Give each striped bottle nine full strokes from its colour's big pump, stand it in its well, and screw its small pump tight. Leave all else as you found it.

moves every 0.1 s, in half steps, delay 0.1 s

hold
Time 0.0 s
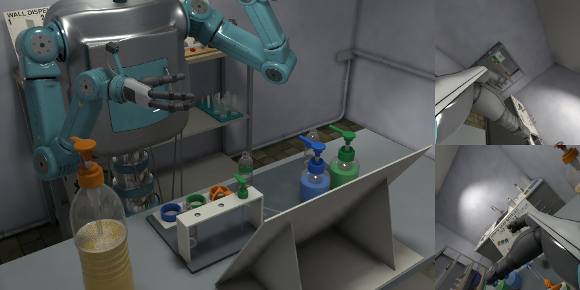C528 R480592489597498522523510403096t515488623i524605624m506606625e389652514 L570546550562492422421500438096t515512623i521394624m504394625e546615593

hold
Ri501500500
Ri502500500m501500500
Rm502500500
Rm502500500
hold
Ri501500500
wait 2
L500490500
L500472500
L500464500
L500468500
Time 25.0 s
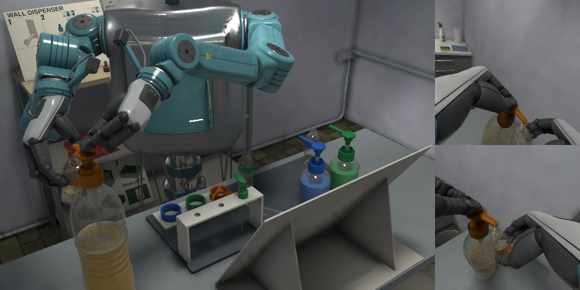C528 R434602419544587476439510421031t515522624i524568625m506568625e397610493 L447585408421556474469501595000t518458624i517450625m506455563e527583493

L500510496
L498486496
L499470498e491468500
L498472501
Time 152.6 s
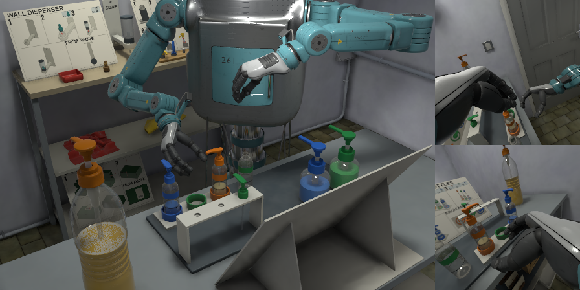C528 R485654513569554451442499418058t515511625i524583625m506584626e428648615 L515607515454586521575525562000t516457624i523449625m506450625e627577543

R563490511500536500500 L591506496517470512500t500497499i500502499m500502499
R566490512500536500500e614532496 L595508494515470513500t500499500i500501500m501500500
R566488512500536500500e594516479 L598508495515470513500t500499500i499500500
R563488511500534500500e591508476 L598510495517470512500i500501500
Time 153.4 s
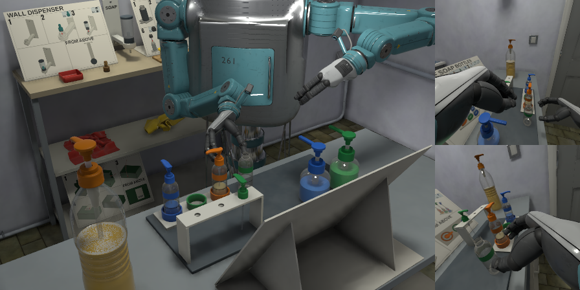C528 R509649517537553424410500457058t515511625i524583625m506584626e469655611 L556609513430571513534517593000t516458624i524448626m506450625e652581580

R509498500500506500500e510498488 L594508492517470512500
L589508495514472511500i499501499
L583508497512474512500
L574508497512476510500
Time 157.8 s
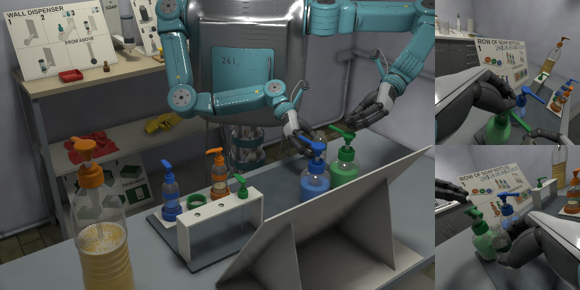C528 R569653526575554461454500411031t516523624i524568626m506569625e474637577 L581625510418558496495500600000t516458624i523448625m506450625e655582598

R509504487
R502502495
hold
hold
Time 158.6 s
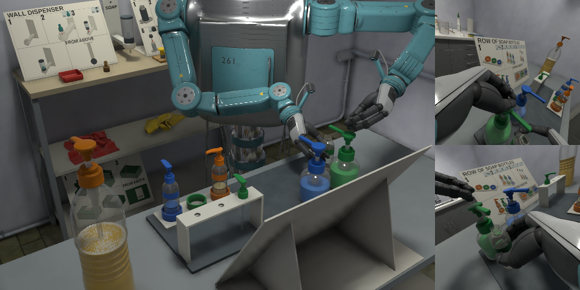C528 R571654522575556463455502411031t514522624i524568625m506569625e476636576 L581626510418558496495500600000t516458624i523448625m506450625e655582597

L498524501
L497532499
Rt503527492i498489497 L497542499
R501502497 L497544499
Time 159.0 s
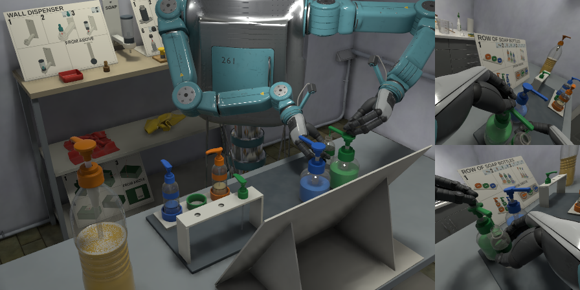C528 R571654522574556464455502411031t514522624i524567625m507569625e476636576 L581630510418557495494501600000t516458624i523448625m506452624e655583595

L498540501
L499534503
L499528503m500498502
hold
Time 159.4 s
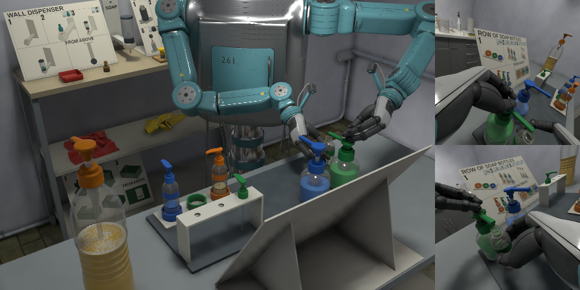C528 R571654522574556464455502411031t514522624i524567625m506569625e476636576 L580633509418557494494502600000t516459624i523448625m506453622e655584594

hold
hold
Lm500497503
R502502495t504527492
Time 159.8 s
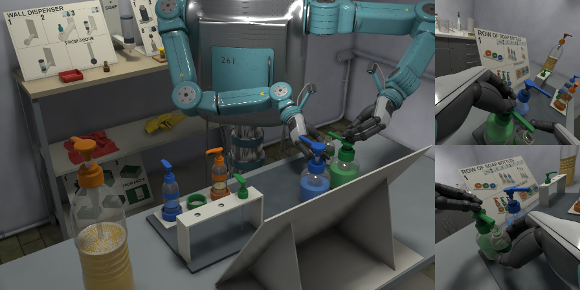C528 R571654522574556464455502411031t514522624i524567625m506569625e476636576 L580633509418557494494502600000t516459624i523448625m506454622e655584593

Lt500497499
hold
R503500496
Lt500498499
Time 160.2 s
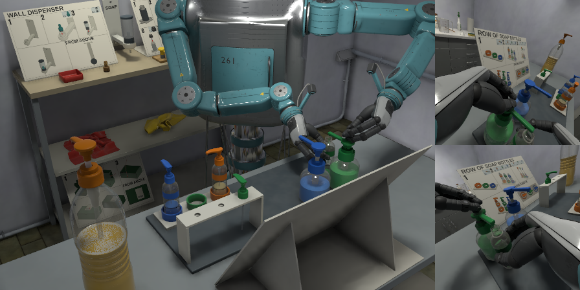C528 R571655522574556464455502411031t515522624i524568625m506569625e476636576 L580633509418557494494502600000t516459624i523448625m506454622e655584593

hold
Lm500496503
hold
hold
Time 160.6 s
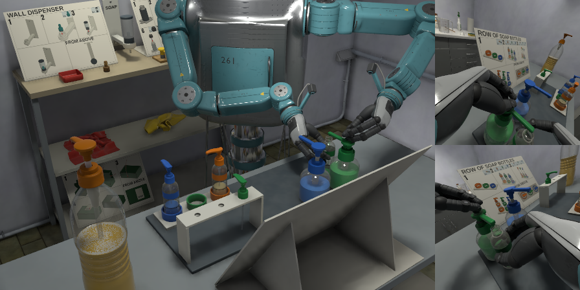C528 R571654522574556464455502411031t515522624i524568625m506569625e476636576 L580633509418557494494502600000t516459624i523448625m506454622e655584593

hold
R503502496 L503502505
L504478507
R503500496 L503462505m499498502
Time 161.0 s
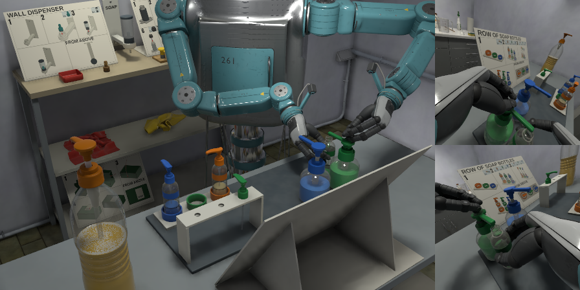C528 R571655522574556464455502411031t515522624i524568625m506569625e477636576 L581632510418557495495501600000t516459623i523448625m506452623e655583595

R503500496 L504462505
R501500497 L501496502
L497530499
L496546497m501500500
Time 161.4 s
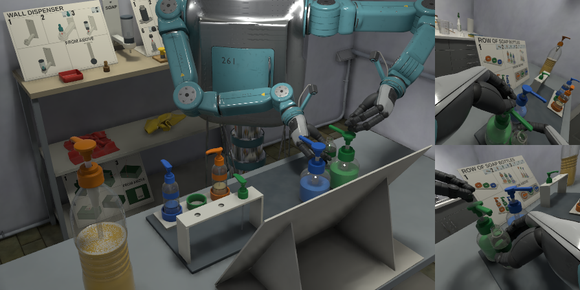C528 R572655521574556464455502411031t515522624i524568625m506569625e477635576 L581628510418557495495500600000t516458623i523448625m505451624e655582596

L497550499m501499501
L497542499t500497500
Lt500497499
L499500503t500497499
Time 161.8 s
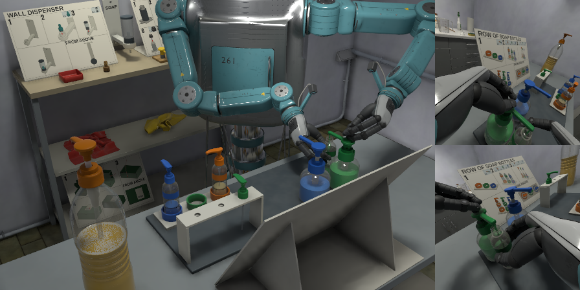C528 R571654521574556464455502411031t515522624i524568625m506569625e477635576 L581633510418557495494501600000t516459624i523448625m506454622e655583594

L501474506
L503462505
L502466504
L498498501
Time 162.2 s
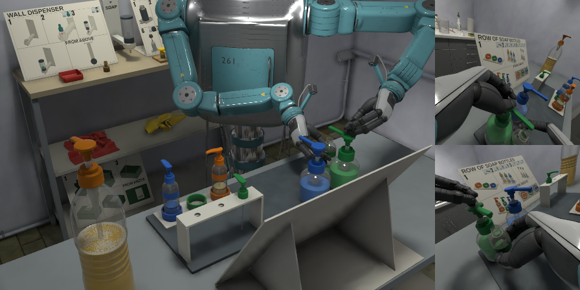C528 R571655521574556464455502411031t515522624i524568625m506569625e477635576 L581627510418558496495500600000t516458623i523448625m506451624e655581597

L497530499
L496546497
L498550496m500499501
L499542498
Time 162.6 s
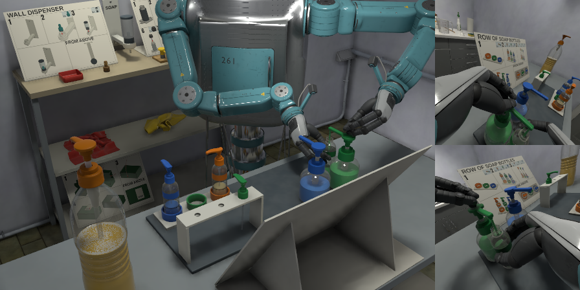C528 R571654521574556464455502411031t515522624i524568625m506569625e477635576 L581631510418557495494501600000t516459624i523448625m506453623e655583594

hold
L502500504
L503474505
L503462505
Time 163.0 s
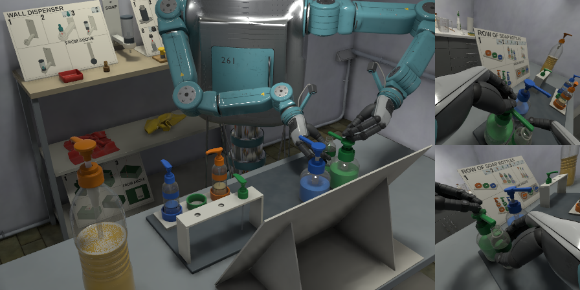C528 R571655521574556464455502411031t515522624i524568625m506569625e477635576 L581631510418557495495501600000t516459624i523448625m506453623e655582595

L504466503
L500498500
L496530497
L496546497
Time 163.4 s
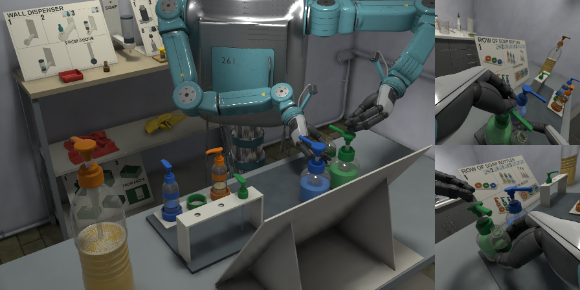C528 R571655521574556464455502411031t515522624i524568625m506569625e477635576 L581628510418557496495500600000t516458623i523448625m506451624e655581595

L499550498
Ri498488496m499487496 L497542499
L498526501t500497499
L502498504
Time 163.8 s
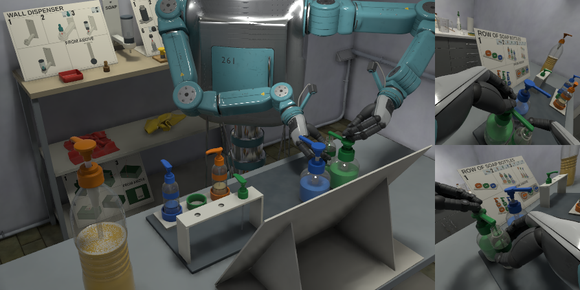C528 R571654521574556464455502411031t515522624i524568625m506569626e477635576 L581633509418557495494501600000t516459624i523448625m506454622e655583593

L503474505t500497499
L503462505e502494519
L504466503
L500498500
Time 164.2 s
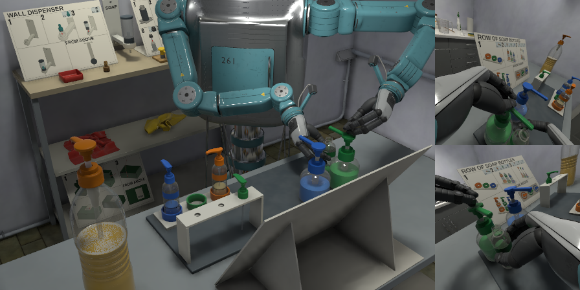C528 R571655521574556464455502411031t515522624i523568625m506569626e477635576 L581627510418558496495500600000t516458623i523448625m506451624e655581597

L497532499
L496546497
L499550498
L499542498
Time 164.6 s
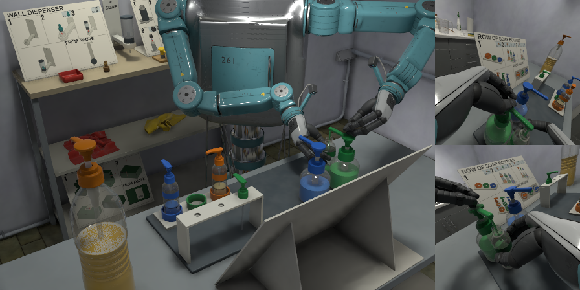C528 R571654521574556464455502411031t515522624i523568625m506569626e477635576 L581631510418557495495501600000t516459623i523448625m506453623e655583594

L498530501
hold
L501522502
hold
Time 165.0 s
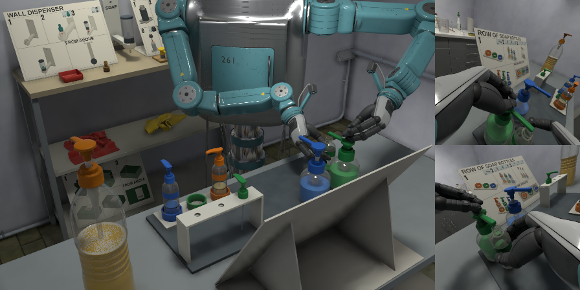C528 R571654521574556464455502411031t515522624i523568625m506569626e477635576 L581633510418557495494501600000t517459624i523448625m506454622e655583593

Lm500496503
hold
hold
hold
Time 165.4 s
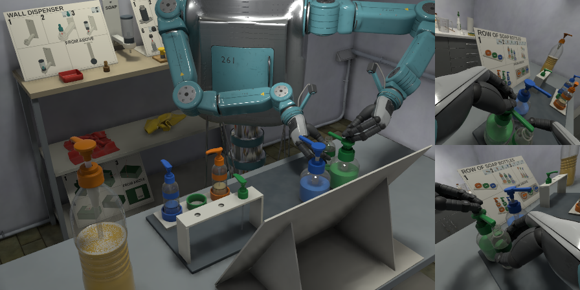C528 R571654521574556464455502411031t515522624i523568625m506569626e477635576 L580633509418557495494501600000t517459624i523448625m506455621e655583593

Lt500498499
hold
hold
Rt501526492 L502506504
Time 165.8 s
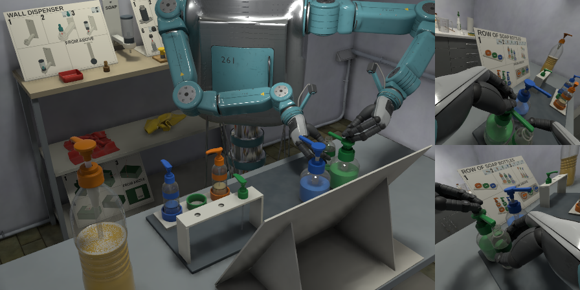C528 R571654521574556464455502411031t515522624i523568625m506569626e477635576 L580633509418557495494501600000t517459623i523448625m506455621e655583593

L503484505
R504500498 L504464505
L504460505
L502484504
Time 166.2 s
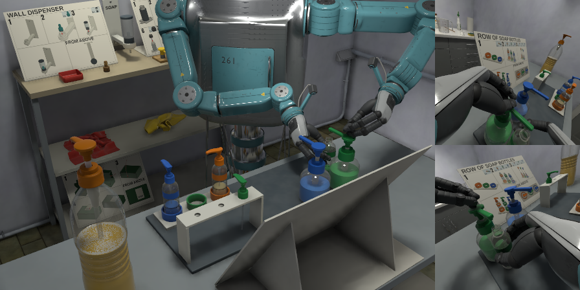C528 R572655521574556464455502411031t515522624i523568625m506569626e477635576 L581628510418557496495500600000t517459623i523448625m506452624e655581596

L497518499t500497500
L496542497
L496548497m500499501
L499546498
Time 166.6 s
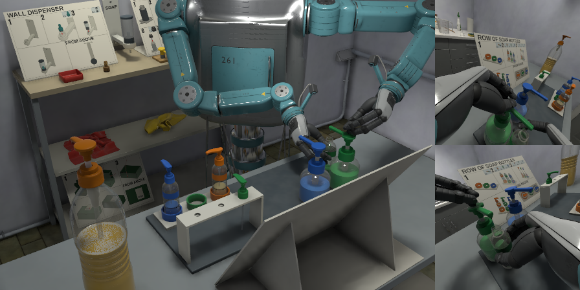C528 R572654521574556464455502411031t515522624i523568625m506569626e477635576 L581631510418557495495501600000t517459624i523448625m506453622e655582594

L500534500
L501510502
L503484505
L503466505
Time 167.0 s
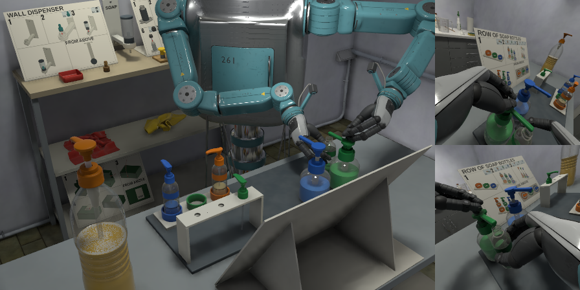C528 R572655521574556464455502411031t515522624i523568625m506569626e477635576 L581632510418557495495501600000t517459624i523448625m506454622e655582595

L503460505
L501484502
L499518498
L496542497
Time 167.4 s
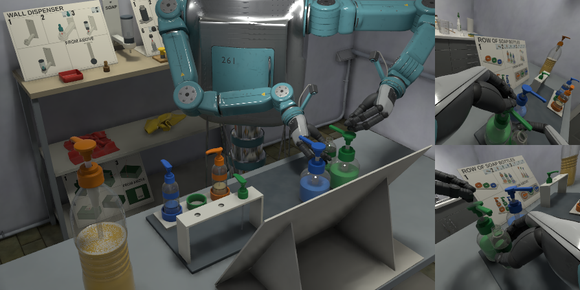C528 R572655521574556464455502411031t515522624i523568625m506569626e477635576 L581627511418558496495500600000t517458624i524448625m506451624e655581596

L496548497m501500500
L497546499
L498534501
L501510502t500497499
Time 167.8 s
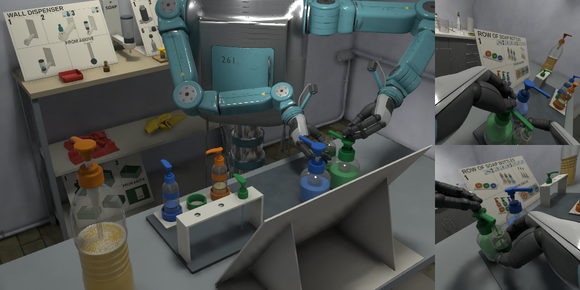C528 R572654521574556464455502411031t515522624i523568625m506569626e477635576 L581633510418557495494501600000t517458624i524448625m506454622e655583593

L502482504m500497503
L503466505
L503460505
L501484502
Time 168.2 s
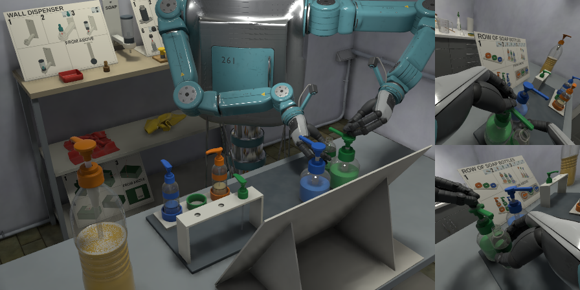C528 R572655521574556464455502411031t515522624i523568625m506569626e477635576 L581628510418558495495500600000t517458624i524448625m506452624e655580596

L497518499
L496542497
L496548497
L499546498
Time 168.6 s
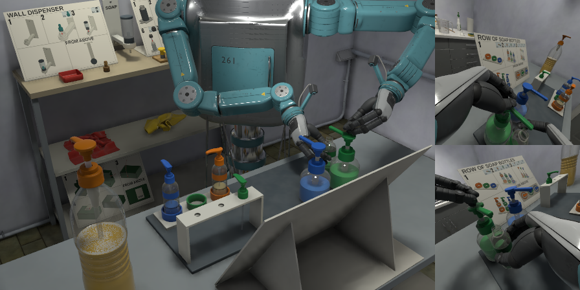C528 R572654521574556464455502411031t515522624i523568625m506569626e477635576 L581631510418557495495501600000t517458624i524448625m506454623e655582594

L500534500
L501510502
L502484504
L504466505
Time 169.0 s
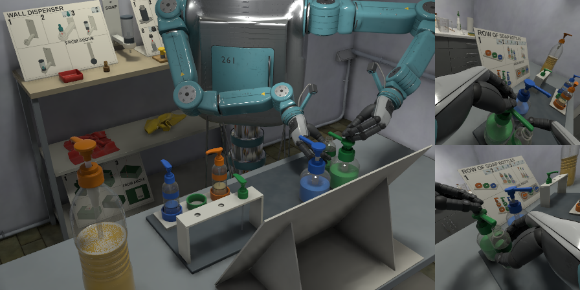C528 R572655521574556464455502411031t515522624i523568625m506569626e477635576 L581632510418557495495501600000t517458624i524448625m506454622e655581594

L504460505
L501482502
L497518499
L496542497
